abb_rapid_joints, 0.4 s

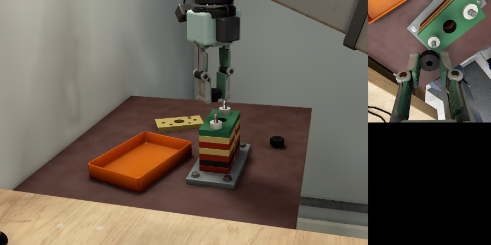R joints 30 106 145 145 0 -106 -170, 675 -360 160, 0 0 -100, -64 -77 0, 25. Torso joints 513. Base. Camera 490 371 399, 29 -89 -36, -95 -30 -3
MoveAbsJ [29.9,105.8,144.6,144.6,0.0,-105.7,-170.3], vmax, fine, tool0;
g_MoveTo 25.3;
Set_torso [513.2];
Set_base [0.0,0.0,0.0];

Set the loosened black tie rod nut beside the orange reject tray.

MoveAbsJ [24.4,103.4,136.1,136.1,-0.1,-103.3,-159.6], vmax, fine, tool0;
g_MoveTo 18.9;
Set_base [0.0,0.1,0.0];
